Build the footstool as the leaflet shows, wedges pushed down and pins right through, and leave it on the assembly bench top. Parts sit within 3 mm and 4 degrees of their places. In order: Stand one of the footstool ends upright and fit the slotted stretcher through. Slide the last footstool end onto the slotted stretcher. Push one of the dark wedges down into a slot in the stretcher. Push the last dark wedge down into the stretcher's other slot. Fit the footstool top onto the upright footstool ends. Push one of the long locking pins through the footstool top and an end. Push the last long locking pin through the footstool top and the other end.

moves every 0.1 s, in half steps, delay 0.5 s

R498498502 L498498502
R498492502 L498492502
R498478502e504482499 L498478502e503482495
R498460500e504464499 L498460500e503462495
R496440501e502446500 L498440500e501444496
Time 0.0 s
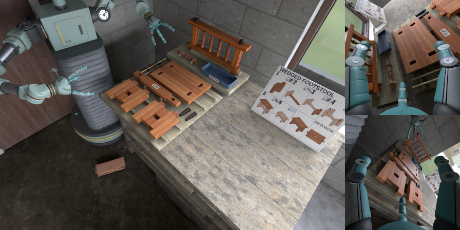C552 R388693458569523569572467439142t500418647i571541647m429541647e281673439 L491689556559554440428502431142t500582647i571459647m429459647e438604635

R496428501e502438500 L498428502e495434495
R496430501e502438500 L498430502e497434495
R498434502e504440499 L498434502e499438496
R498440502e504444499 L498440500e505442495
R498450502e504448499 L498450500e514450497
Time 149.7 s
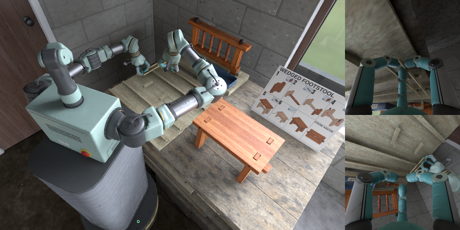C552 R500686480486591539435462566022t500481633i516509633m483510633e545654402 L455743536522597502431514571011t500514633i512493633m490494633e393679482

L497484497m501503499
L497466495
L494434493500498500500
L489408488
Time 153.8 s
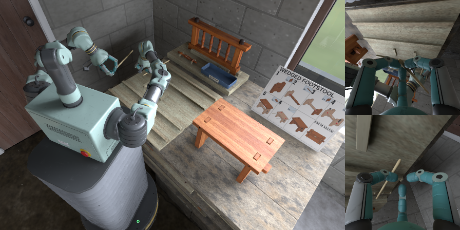C552 R459732532487591539435462566022t500481633i516509633m483510633e489677441 L425691471549587499418547533008t500513632i510494632m490494632e337675481

R503536497
R503540497
R503538495
R503534495
R501528496
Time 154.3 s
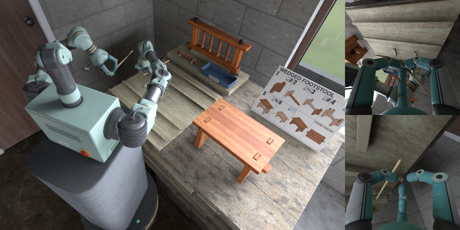C552 R459733532487591539435463566022t500481633i516509633m483510633e489678441 L425691471549587499418547533008t500513632i510494632m490494632e337675481

R501524496
R499514496
hold
hold
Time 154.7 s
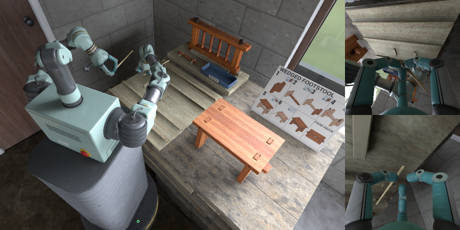C552 R460739532487591539435462566022t500481633i516509633m483510633e488681441 L425691471549587499418547533008t500513632i510494632m490494632e337675481

hold
hold
Rt500505500i496497500m504498500
hold
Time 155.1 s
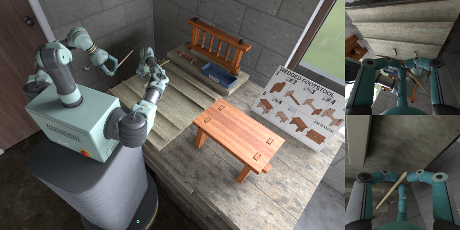C552 R459743532487591539435462566022t500481633i516509633m483510633e487683441 L425691471549587499418547533008t500513632i510494632m490494632e337675481

Rt500505500i496497500m504497500
Rt500504500i495498500m504497500
Rt500499500i498499500m504497500
Ri500500499m505497500
Rm505497499
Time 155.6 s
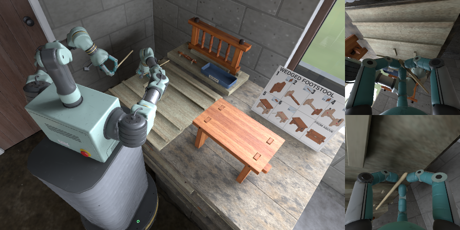C552 R459743532487591539435462566016t500484633i514508633m486508633e487683441 L425691471549587499418547533008t500513632i510494632m490494632e337675481

Rm505497499
Rm505497499
Rt500503499i498499499m502499498
Rt500505497i495497497m503498496
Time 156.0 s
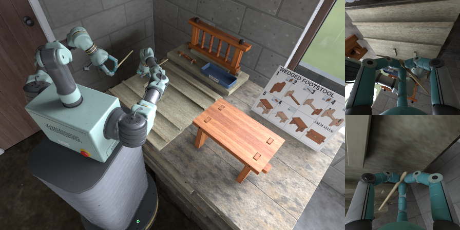C552 R459743532487591539435462566010t500485633i511506633m490506633e487683441 L425691471549587499418547533008t500513632i510494632m490494632e337675481

hold
Rm503497497
hold
Rt500503499i498498499
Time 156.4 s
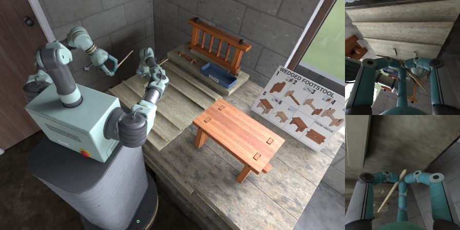C552 R459743532487591539435462566008t500484633i512507632m494504633e487683441 L425691471549587499418547533008t500513632i510494632m490494632e337675481

hold
hold
R501484494
R501466494
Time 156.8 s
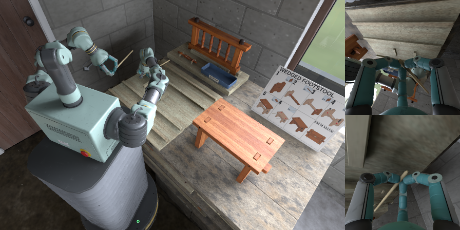C552 R459743532487591539435462566005t500486632i509506631m494505632e487683441 L425691471549587499418547533008t500513632i510494632m490494632e337675481

R502436491
R505410485
R514396460500496502500
R521394430500492502500
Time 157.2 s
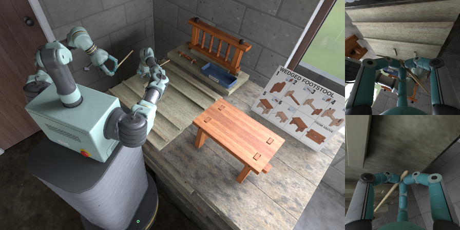C552 R459743532487591538435462566005t500486632i509506631m494505632e487683441 L425691471549587499418547533008t500513632i510494632m490494632e337675481

R529396401501486504500
R535398382501484504500
R539404369501480504500
R539406362501480504500
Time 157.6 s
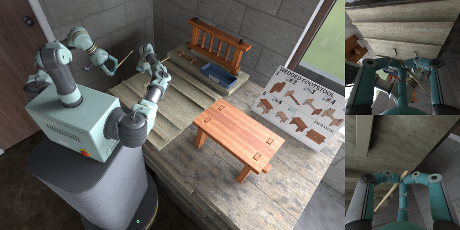C552 R460732530486591539435462566005t500486632i509506631m494505632e492678441 L425691471549587499418547533008t500513632i510494632m490494632e337675481

R540414356501480506500
R541420354499478506500
R545430349499478506500
R546438346499478506500
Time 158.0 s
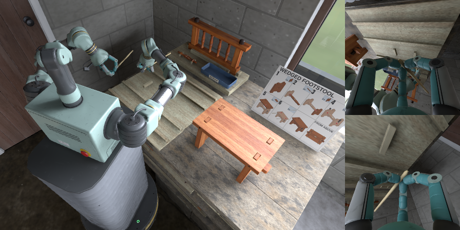C552 R464717515482591539431461561005t500486632i509506631m494505632e513672433 L425691471549587499418547533008t500513632i510494632m490494632e337675481

R546446345501476506500
R545450343501476506500
R545452343501476506500
R545454343501476504500
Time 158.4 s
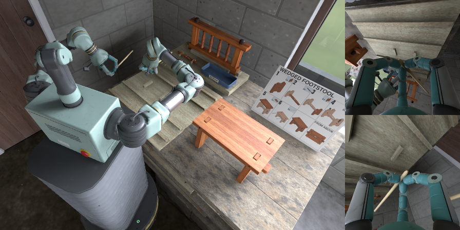C552 R470704493476590537426458553005t500486632i509506631m494505632e530668421 L425691471549587499418547533008t500513632i510494632m490494632e337675481

R541458354501478504500
R537464371499480504500
R527474408
R515484446498492502500
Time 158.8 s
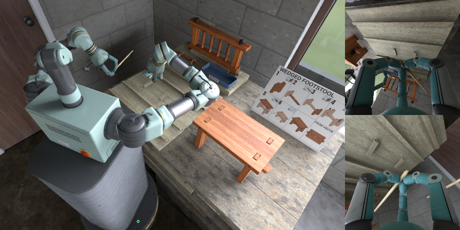C552 R477696470469588535422456543005t500486632i509506631m494505632e544666404 L425691471549587499418547533008t500513632i510494632m490494632e337675481

hold
hold
hold
hold
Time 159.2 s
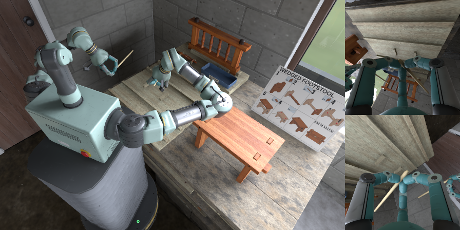C552 R483691450464588532418454535005t500486632i509506631m494505632e553665388 L425691471549587499418547533008t500513632i510494632m490494632e337675481

hold
hold
hold
R498498500
